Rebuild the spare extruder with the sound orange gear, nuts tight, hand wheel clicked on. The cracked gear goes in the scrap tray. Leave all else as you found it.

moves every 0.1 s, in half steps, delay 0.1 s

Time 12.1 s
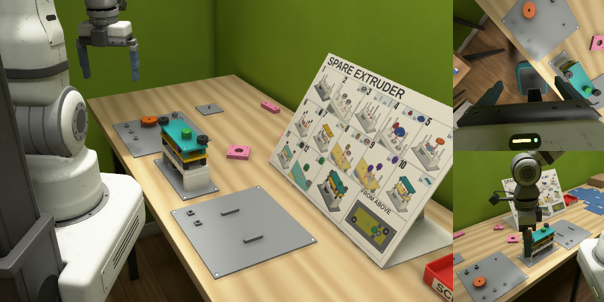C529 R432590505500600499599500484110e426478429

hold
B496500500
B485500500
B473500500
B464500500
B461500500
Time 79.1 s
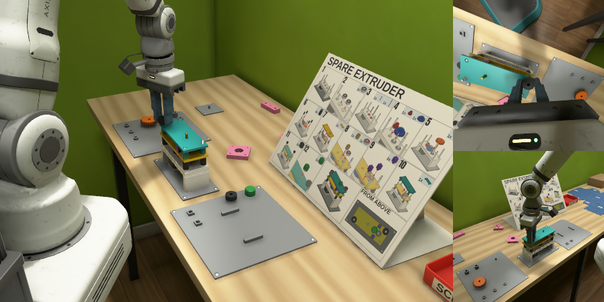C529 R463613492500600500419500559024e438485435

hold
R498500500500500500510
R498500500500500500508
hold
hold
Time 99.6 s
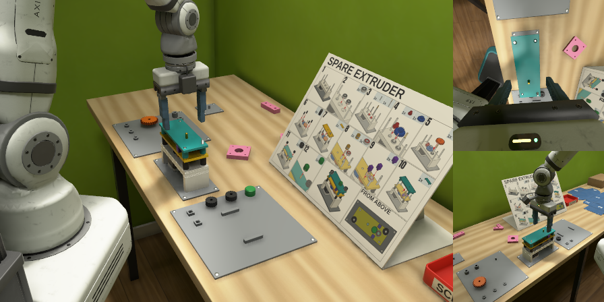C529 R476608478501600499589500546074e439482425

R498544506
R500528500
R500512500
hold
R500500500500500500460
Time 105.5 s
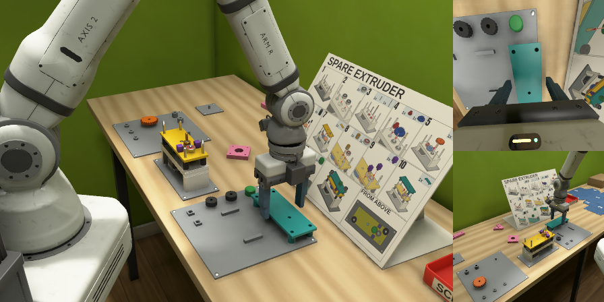C529 R528635435500600500589500545073e480498419

R492396508
R481398515
R461418531
R440444548
R426472561
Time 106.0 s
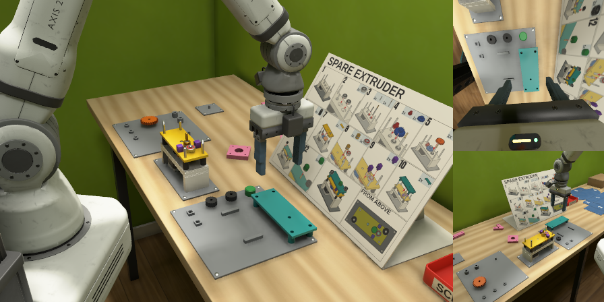C529 R524610438500600500589500545073e462487415

R417488567
R413498569
R413500571
R415502571
R413502571
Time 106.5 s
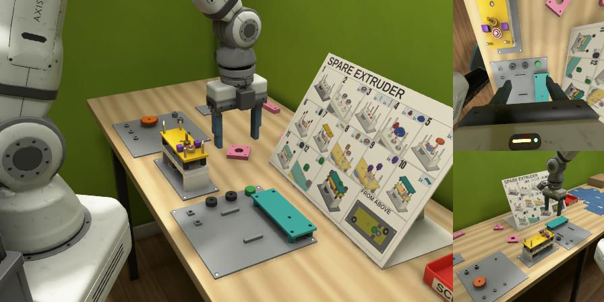C529 R503606455500600499589500545073e448482418

R413502571
R413504571
R424520563
R438538550
R461554533
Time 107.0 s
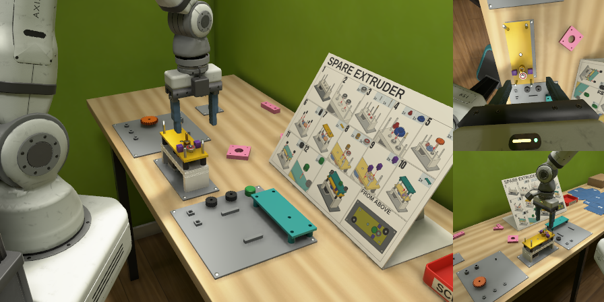C529 R481608473501600499589500545073e441482423

R481562517
R494556506
R498544502
R500526500
R500512500
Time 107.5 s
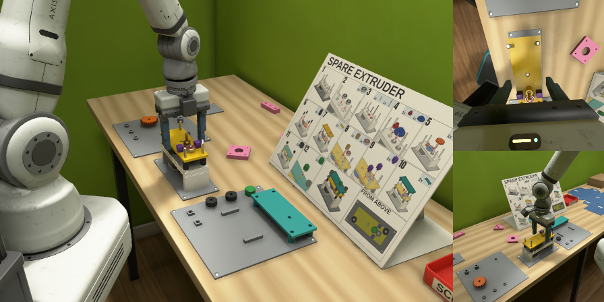C529 R476621478500600499589500545073e446486434

hold
R500498500500500500460
R500498500500500500460
R500500500500500500460
R500500500500500500460
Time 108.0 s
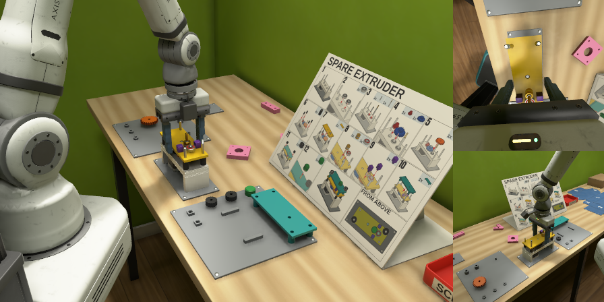C529 R476623478500600500589500545061e446487435

R500500500500500500490
R500500500500500500490
R500500500500500500490
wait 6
R500486500
R500470500
R500462498
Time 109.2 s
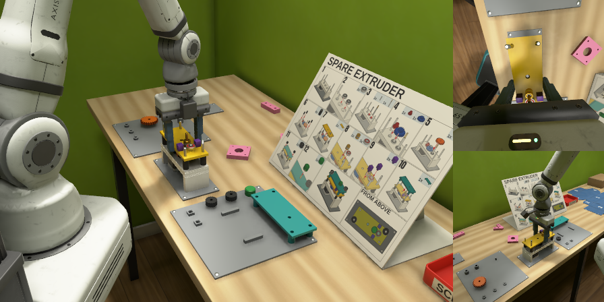C529 R476621478500600499589500545057e446487435

R500462498
R500462500
R500462500
R500462500
R504464496
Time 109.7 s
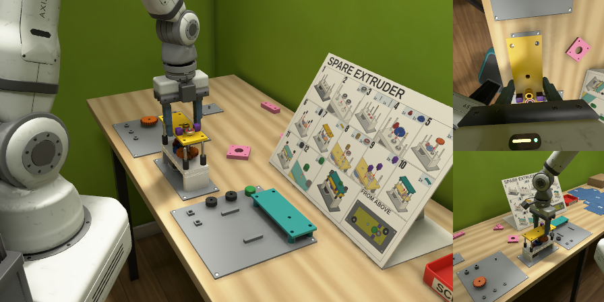C529 R476611478500600500589500545057e441483428

R511474484
R517484471
R526494457
R532498449
R536500447
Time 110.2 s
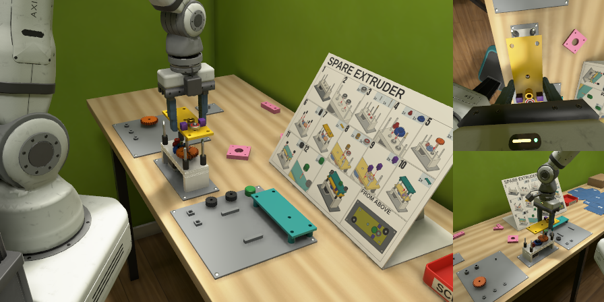C529 R480607471500600500589500545057e439481421

R536500445
R536500445
R536498445
R534498445
R534500443
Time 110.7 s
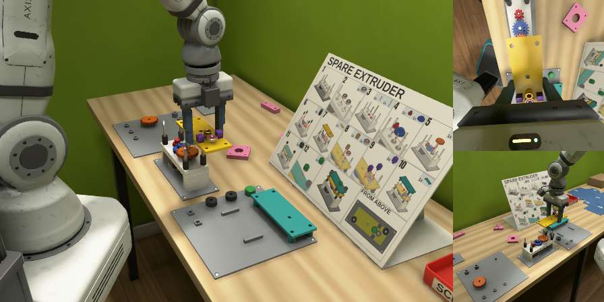C529 R489607457500600500589500545057e441480416

R534500443
R536500445
R536498445
R536498445
R534500445
